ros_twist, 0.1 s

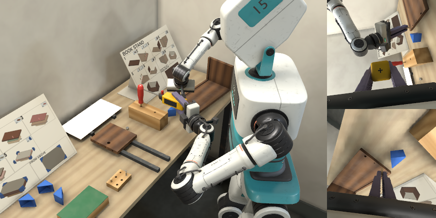R 342 -446 873, 0 -49 -87, 100 0 0, 6. L 362 -225 1020, 51 -86 -1, -1 0 -100, 42. Base. Camera 322 1110 1947, 6 -80 -59, -100 -7 0

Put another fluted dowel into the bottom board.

right_twist: {linear: {x: 0.000, y: 0.000, z: 0.000}, angular: {x: 0.00, y: 0.00, z: 0.00}}
right_gripper: {position: 0.000}
left_twist: {linear: {x: 0.000, y: 0.000, z: 0.000}, angular: {x: 0.00, y: 0.00, z: 0.00}}
left_gripper: {position: 0.032}
cmd_vel: {linear: {x: 0.000, y: 0.000}, angular: {z: 0.00}}
